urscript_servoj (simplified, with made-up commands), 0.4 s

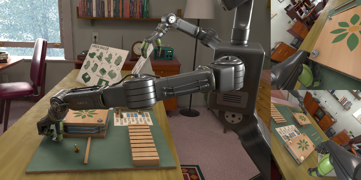R joints 106 64 -80 105 105 -74 -2, 464 -237 270, 0 -1 -100, 69 72 0, 65, tips 15 7 124, 21 87 125, 4 87 125, -13 87 121, -27 90 109. L joints 84 48 -101 54 109 -39 -21, 643 388 13, 0 -1 -100, -95 32 0, 16, tips 17 -25 106, 17 -68 107, 7 -44 74, -10 -40 66, -22 -40 59. Torso joints 395. Base. Camera 23 1074 508, 36 -88 -31, -92 -38 2
right: servoj([1.8445, 1.1191, -1.4012, 1.8310, 1.8256, -1.2947, -0.0381])
right: rq_move(82)
right: set_thumb([0.015, 0.007, 0.124])
right: set_index([0.021, 0.087, 0.125])
right: set_middle([0.004, 0.087, 0.125])
right: set_ring([-0.013, 0.087, 0.121])
right: set_little([-0.027, 0.090, 0.109])
left: servoj([1.4599, 0.8464, -1.7618, 0.9451, 1.9070, -0.6856, -0.3660])
left: rq_move(214)
left: set_thumb([0.017, -0.025, 0.106])
left: set_index([0.017, -0.068, 0.107])
left: set_middle([0.007, -0.044, 0.074])
left: set_ring([-0.010, -0.040, 0.066])
left: set_little([-0.022, -0.040, 0.059])
set_torso([0.395])
set_base([0.000, 0.000, 0.0000])

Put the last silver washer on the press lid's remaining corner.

right: rq_move(81)
left: servoj([1.4419, 0.8403, -1.7553, 0.9354, 1.9088, -0.6731, -0.3755])
left: rq_move(233)
left: set_thumb([0.017, -0.030, 0.106])
left: set_index([0.017, -0.063, 0.107])
left: set_ring([-0.010, -0.041, 0.065])
left: set_little([-0.021, -0.039, 0.059])
set_base([0.000, 0.000, 0.0001])
